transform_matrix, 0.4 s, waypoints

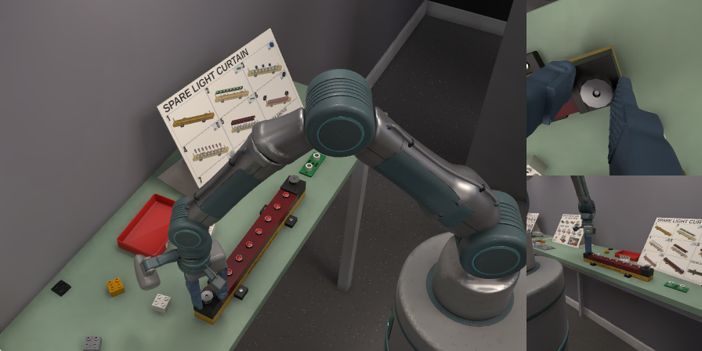R 543 209 66, -1 0 -100, 64 77 -1, 36. Base. Camera 75 899 1276, 30 -64 -71, -91 -42 0
matrix: -0.769 0.639 -0.009 0.543 0.639 0.769 -0.005 0.209 0.004 -0.010 -1.000 0.066; gripper: 0.036
base: 0.000 0.000 0.000

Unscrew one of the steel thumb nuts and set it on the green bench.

matrix: 0.052 0.999 -0.005 0.549 0.999 -0.052 -0.002 0.197 -0.002 -0.005 -1.000 0.066
